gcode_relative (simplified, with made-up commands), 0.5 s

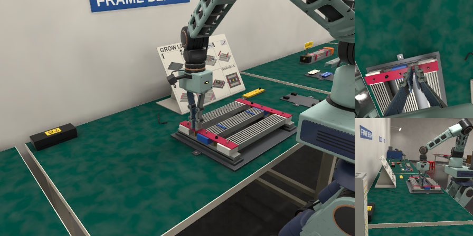R 419 211 878, -2 2 -100, 100 3 -2, 8. Base. Camera -203 784 1302, 71 -56 -43, -64 -77 -5

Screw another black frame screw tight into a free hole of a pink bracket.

G91 G1 X-0.1 Y-0.1 Z-0.7 A-0.9 B-0.2 C-64.3 S0.4
